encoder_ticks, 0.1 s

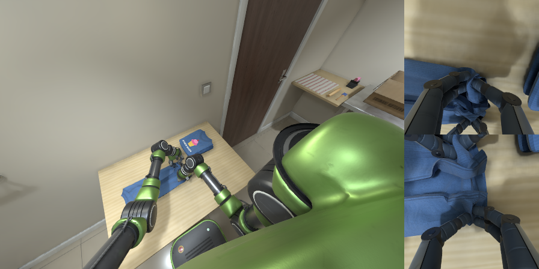R joints -8 -9 105 35 -83 93, 441 -117 878, 17 -6 -98, 2 -100 7, 2, tips 0 -9 142, 12 10 144, -12 10 144. L joints -28 30 55 36 -71 114, 556 -106 879, -8 4 -100, 2 -100 -4, 2, tips 0 9 142, 12 -10 144, -12 -10 144. Torso joints 737. Base. Camera 99 -40 1737, 54 -32 -78, -50 -86 0
1952,1950,3243,2446,1098,3110,2,0,-9,142,12,10,144,-12,10,144,1725,2390,2671,2460,1236,3343,2,0,9,142,12,-10,144,-12,-10,144,737,0,0,2048

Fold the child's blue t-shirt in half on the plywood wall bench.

1946,1952,3240,2445,1102,3115,16,0,-17,146,12,16,146,-12,16,146,1726,2391,2669,2453,1231,3346,0,0,9,142,12,-9,144,-12,-8,144,737,0,0,2048
